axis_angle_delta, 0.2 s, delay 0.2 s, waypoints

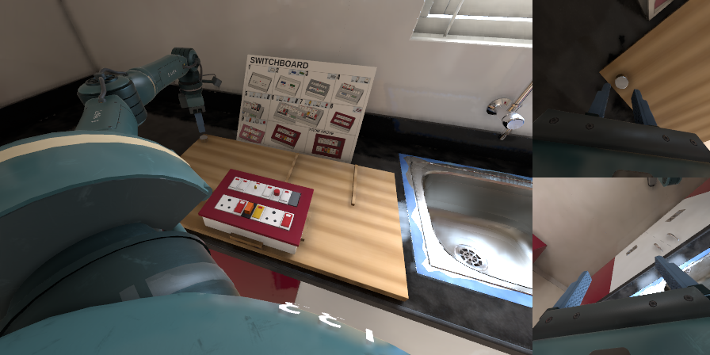R 390 -546 301, 0 0 -100, 0 100 0, 110. L 373 715 81, 0 0 -100, -38 -93 0, 38. Base. Head 47 43. Camera 85 61 469, 49 54 -69, 74 -68 0

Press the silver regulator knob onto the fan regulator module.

right position: 0.0 0.0 -0.1
left position: -0.1 -0.1 -1.8
base: 0.0 0.0 0.0
head: -0.2 0.0
